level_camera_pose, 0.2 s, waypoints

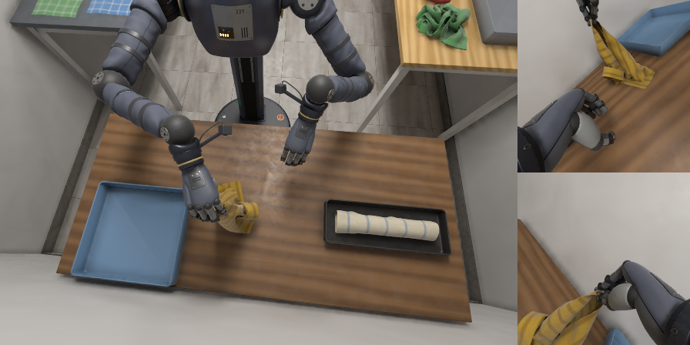R -118 612 102, 16 90 -41, 32 -44 -84, 0, tips 14 40 125, 25 50 126, 4 51 126, -12 47 122, -28 49 110. L 73 729 317, -11 99 -1, 34 5 94, 41, tips 15 -19 124, 21 -75 126, 4 -74 125, -12 -75 122, -27 -77 109. Base. Camera 877, -3 95 32, 100 3 0
R471653276516590459532456416000t500500500i500500500m500500500r500500500l500500500 L518682329489599499534505594041t500500500i500500500m500500500r500500500l500500500 B500500500

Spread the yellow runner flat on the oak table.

R468662267516589456529454416000t504526489i495486493m501493496 L512685330493600500538503592038t500499500i500502499m500501500l500501500
